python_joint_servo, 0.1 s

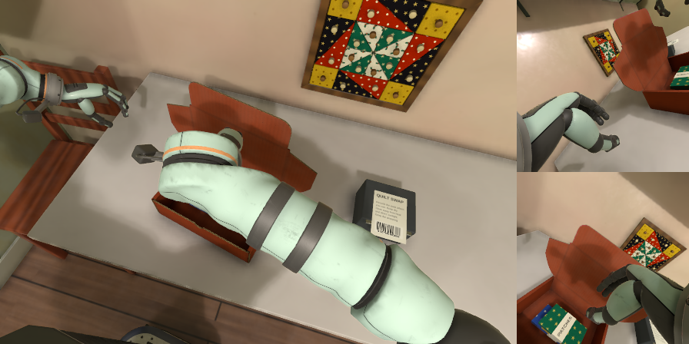R joints 85 54 -64 118 82 -96 122, 510 -69 240, 9 23 -97, 99 -9 7, 30, tips 13 17 105, 18 59 105, 3 60 105. L joints 40 56 -24 90 102 -57 7, 580 240 140, 10 -38 -92, -83 48 -29, 29, tips 13 -18 105, 18 -59 106, 3 -60 106. Torso joints 261. Base. Camera 262 -219 659, 52 16 -84, 39 -92 6
right.servo_j([1.492, 0.948, -1.123, 2.055, 1.436, -1.672, 2.125])
right.gripper.move(0.030)
right.move_thumb(0.013, 0.017, 0.105)
right.move_index(0.018, 0.059, 0.105)
right.move_middle(0.003, 0.060, 0.105)
left.servo_j([0.702, 0.979, -0.418, 1.570, 1.776, -0.998, 0.120])
left.gripper.move(0.029)
left.move_thumb(0.013, -0.018, 0.105)
left.move_index(0.018, -0.059, 0.106)
left.move_middle(0.003, -0.060, 0.106)
torso.move(0.261)
base.move(0.000, 0.000, 0.000)

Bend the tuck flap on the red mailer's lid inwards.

right.servo_j([1.480, 1.020, -1.030, 2.015, 1.442, -1.558, 2.018])
right.gripper.move(0.026)
right.move_thumb(0.013, 0.021, 0.104)
right.move_index(0.018, 0.057, 0.105)
left.servo_j([0.723, 0.944, -0.421, 1.536, 1.768, -0.954, 0.222])
left.gripper.move(0.026)
left.move_thumb(0.013, -0.020, 0.105)
left.move_middle(0.003, -0.059, 0.106)
